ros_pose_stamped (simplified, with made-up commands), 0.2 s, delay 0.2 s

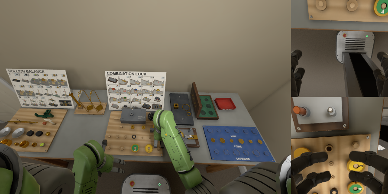R 349 -67 73, 0 1 -100, -100 4 0, 32, tips 18 -25 130, 18 23 130, -18 23 130, -18 -23 130. L 188 187 121, 0 0 -100, 0 -100 0, 126, tips 18 74 147, 18 -74 147, -18 -74 147, -18 74 147. Base. Camera 105 2 797, 61 1 -79, 2 -100 0
right_pose: {position: {x: 0.3491, y: -0.0675, z: 0.0730}, orientation: {x: -0.692, y: 0.722, z: 0.005, w: 0.005}}
right_gripper: {position: 0.0317}
right_thumb: {thumb_x: 0.0182, thumb_y: -0.0250, thumb_z: 0.1300}
right_index: {index_x: 0.0184, index_y: 0.0227, index_z: 0.1296}
right_middle: {middle_x: -0.0184, middle_y: 0.0226, middle_z: 0.1298}
right_ring: {ring_x: -0.0184, ring_y: -0.0226, ring_z: 0.1296}
left_pose: {position: {x: 0.1880, y: 0.1872, z: 0.1205}, orientation: {x: 1.000, y: 0.000, z: -0.001, w: 0.000}}
left_gripper: {position: 0.1261}
left_thumb: {thumb_x: 0.0184, thumb_y: 0.0740, thumb_z: 0.1466}
left_index: {index_x: 0.0184, index_y: -0.0741, index_z: 0.1465}
left_middle: {middle_x: -0.0184, middle_y: -0.0741, middle_z: 0.1465}
left_ring: {ring_x: -0.0184, ring_y: 0.0741, ring_z: 0.1465}
base: {forward: 0.0000, left: 0.0000, turn_left: 0.000}

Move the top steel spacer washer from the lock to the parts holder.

right_pose: {position: {x: 0.3768, y: -0.1600, z: 0.0919}, orientation: {x: -0.683, y: 0.731, z: 0.000, w: 0.000}}
right_gripper: {position: 0.0353}
right_thumb: {thumb_x: 0.0182, thumb_y: -0.0258, thumb_z: 0.1309}
right_index: {index_x: 0.0184, index_y: 0.0258, index_z: 0.1305}
right_middle: {middle_x: -0.0184, middle_y: 0.0258, middle_z: 0.1307}
right_ring: {ring_x: -0.0184, ring_y: -0.0259, ring_z: 0.1303}
left_pose: {position: {x: 0.1880, y: 0.1873, z: 0.1206}, orientation: {x: 1.000, y: 0.000, z: -0.001, w: 0.000}}
base: {forward: -0.0002, left: -0.0001, turn_left: 0.000}
